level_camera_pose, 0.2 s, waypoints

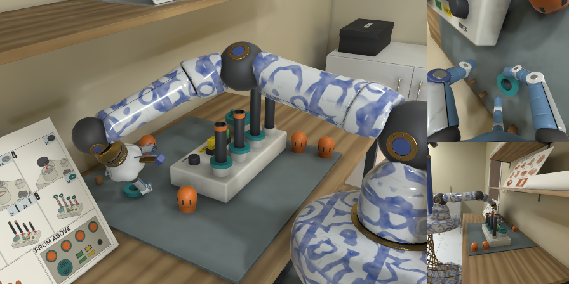R -180 560 932, 26 75 61, -55 63 -55, 75, tips 0 -51 147, 18 10 146, -56 33 146. Base. Camera 1433, -1 45 89, 100 2 0
R455640483526575561445563445075t500500500i500500500m500500500 B500500500

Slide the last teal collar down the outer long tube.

R455645484526575561445563445075 B500501500
